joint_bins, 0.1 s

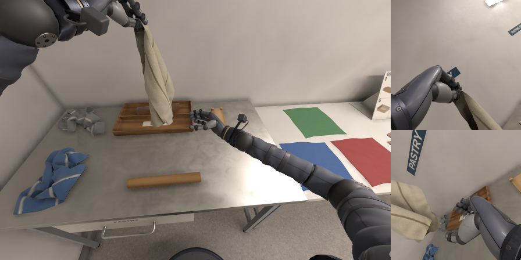R joints 38 41 -57 96 -4 4 146, 593 -42 1060, 10 100 -1, 100 -10 0, 60, tips 15 9 124, 21 84 125, 4 84 126, -12 85 122, -28 86 109. L joints 89 46 -56 114 45 -51 48, 592 82 1401, 68 -40 -61, -53 31 -79, 0, tips 13 -41 124, 22 -50 125, 4 -51 126, -12 -47 121, -28 -49 109. Torso joints 768. Base. Head -6 46. Camera 130 -8 1481, 69 -7 -72, -10 -100 0

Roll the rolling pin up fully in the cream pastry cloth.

128 128 128 128 128 128 128 161 128 128 128 128 128 128 128 128 128 128 128 128 128 128 128 128 128 128 128 128 128 128 1 128 128 128 128 128 128 128 128 128 128 128 128 128 128 128 128 128 128 128 128 128
